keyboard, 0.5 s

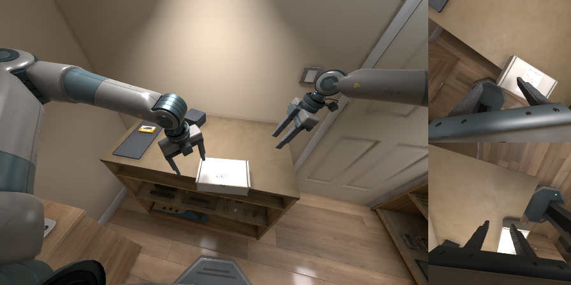R 265 416 434, -31 95 4, -10 1 -100, 60. L -92 453 336, 7 99 12, 84 -12 52, 99. Base. Camera 618, 0 71 71, 100 0 0

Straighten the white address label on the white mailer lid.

R> d1 L> d70 f49 s51 i2 e28 j6
